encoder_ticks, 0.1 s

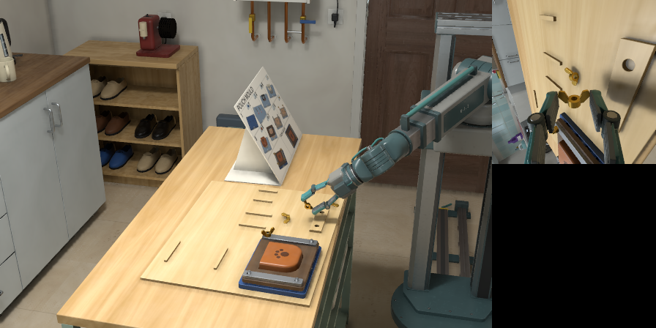R joints 33 79 41 37 -49 -52 -18, 512 -464 70, 9 -77 -63, -7 62 -78, 40. Torso joints 676. Base. Camera 2163 -218 996, -87 -23 -43, -25 97 -2
2425,2945,41,37,1489,1453,1848,40,676,0,0,2048

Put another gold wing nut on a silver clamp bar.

2354,2917,63,59,1310,1357,1741,1,676,0,0,2048
